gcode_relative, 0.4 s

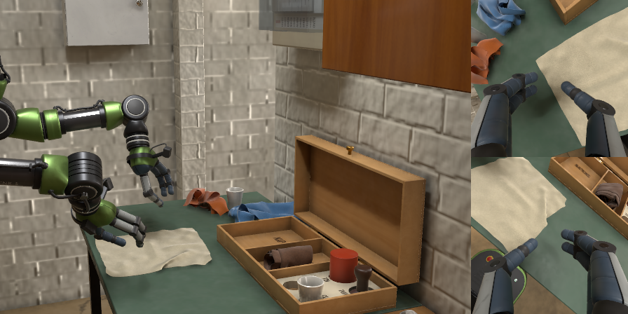R 351 -111 102, 66 26 -70, 62 -71 33, 37, tips 0 -27 145, 12 26 146, -12 26 147. L 495 155 113, 44 0 -90, -57 -77 -28, 36, tips 0 27 146, 12 -26 147, -12 -26 147. Base. Camera 109 -1396 586, 35 91 -23, 93 -36 0

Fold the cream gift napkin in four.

T1 G91 G1 X-2.9 Y18.8 Z0.4 A5.7 B10.1 C-12.0 S36.9
T2 G91 G1 X15.0 Y-15.2 Z0.9 A-2.2 B4.5 C8.1 S36.2
